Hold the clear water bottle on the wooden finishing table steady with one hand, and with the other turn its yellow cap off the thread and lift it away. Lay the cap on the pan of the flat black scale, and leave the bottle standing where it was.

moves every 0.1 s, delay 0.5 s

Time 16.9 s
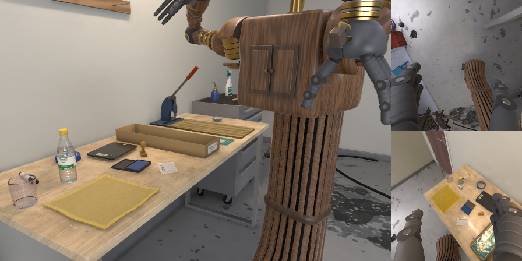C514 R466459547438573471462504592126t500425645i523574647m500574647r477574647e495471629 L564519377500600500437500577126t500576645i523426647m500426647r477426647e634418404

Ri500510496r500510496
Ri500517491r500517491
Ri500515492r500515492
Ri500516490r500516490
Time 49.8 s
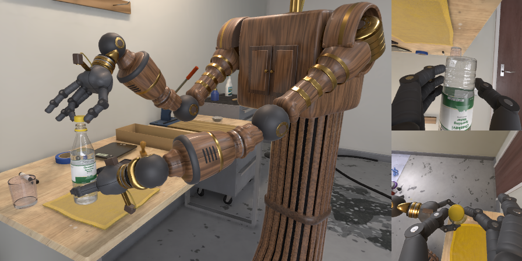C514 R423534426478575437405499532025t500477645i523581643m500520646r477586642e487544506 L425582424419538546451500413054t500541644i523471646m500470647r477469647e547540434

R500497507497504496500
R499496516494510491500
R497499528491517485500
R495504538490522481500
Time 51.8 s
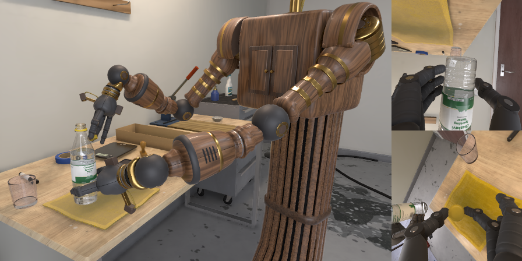C514 R408566483468584457484540590025t500477645i523578644m500520646r477586642e483556560 L425582424419538546451500413054t500541644i523471646m500470647r477469647e547540434

R493523547508510501500
R493521547508510501500
R493519547508509501500
R494517549509509502500
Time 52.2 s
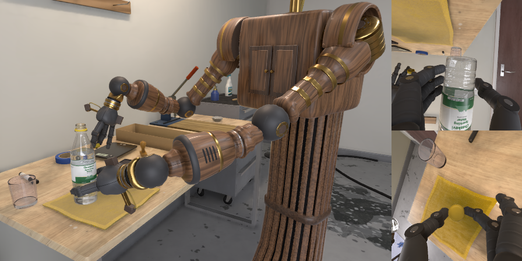C514 R404578500464589470499531595025t500477645i523578644m500520646r477586642e485555572 L425582424419538546451500413054t500541644i523471646m500470647r477469647e547540434

R494514550509509503500
R495512550508509503500
R495510551508508503500
R496509551509508503500
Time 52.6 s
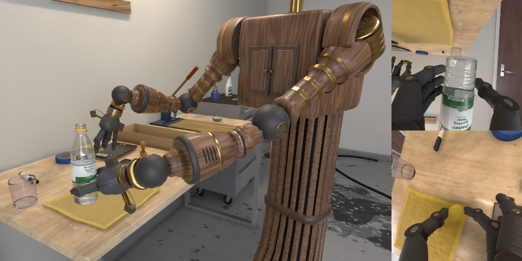C514 R399590523460591488516520597025t500477645i523578644m500520646r477586642e487552585 L425582424419538546451500413054t500541644i523471646m500470647r477469647e547540434

R495506552509507504500
R495503552509507505500
R495500552509507505500
R495498551510506505500
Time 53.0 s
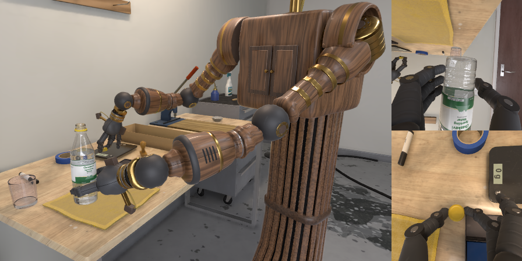C514 R396597545456590505528508596025t500477645i523578644m500520646r477586642e489547596 L425582424419538546451500413054t500541644i523471646m500470647r477469647e547540434

R495496545509504505500
R496495538507503504500
R497495527505503503500
R498496517504502502500
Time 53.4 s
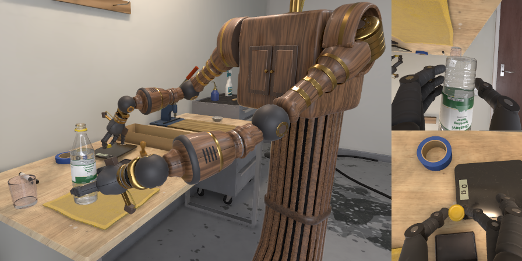C514 R394600569453585522539497592025t500477645i523578644m500520646r477586642e490539606 L425582424419538546451500413054t500541644i523471646m500470647r477469647e547540434

R500498508
hold
hold
hold
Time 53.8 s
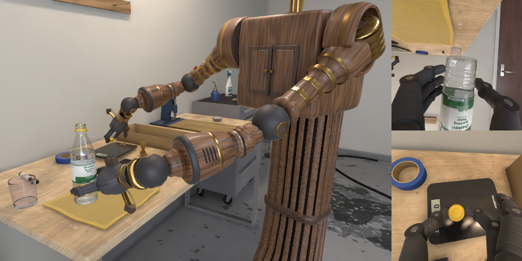C514 R392599587449579535545490589025t500477645i523578644m500520646r477586642e490530613 L425582424419538546451500413054t500541644i523471646m500470647r477469647e547540434

hold
R499502500500498501500
R498506500500495501500
R498510499500493500500
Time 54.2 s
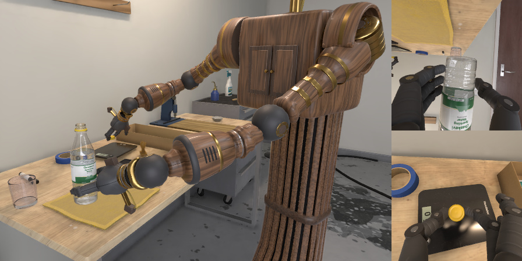C514 R391598594448576540547487587025t500477645i523578644m500520646r477586642e490528615 L425582424419538546451500413054t500541644i523471646m500470647r477469647e547540434

R497513498500491500500
R496514498499490500500
R496515499500490500500
R497515498500491500500
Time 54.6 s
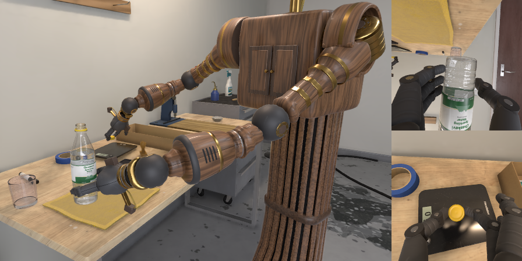C514 R390598593448576539546487588025t500477645i523578644m500520646r477586642e490528615 L425582424419538546451500413054t500541644i523471646m500470647r477469647e547540434

R498515498500493500500
R499512499
R500509500
hold
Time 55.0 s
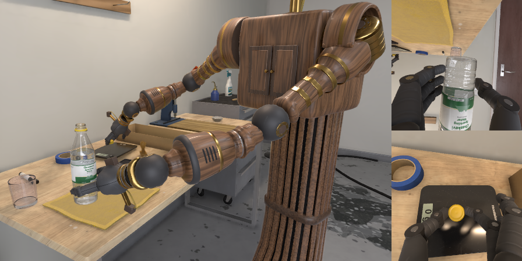C514 R389604593443576532535487593025t500477645i523578644m500520646r477586642e492531614 L425582424419538546451500413054t500541644i523471646m500470647r477469647e547540434

hold
hold
Rt500512496m500482494
R501500501500499500500t500504499m500494498
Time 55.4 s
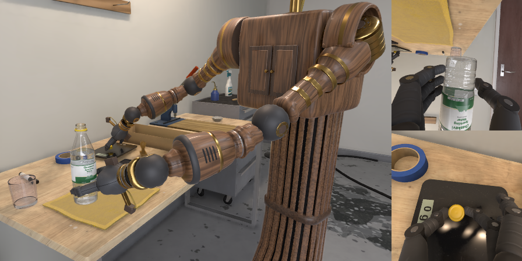C514 R387611592440576526525487596025t500477645i523578644m500520646r477586642e494535612 L425582424419538546451500413054t500541644i523471646m500470647r477469647e547540434

Rt500499500m500501500
Rt500498500m500501500
Rt500496500m500502500
Rt500495500m500503499
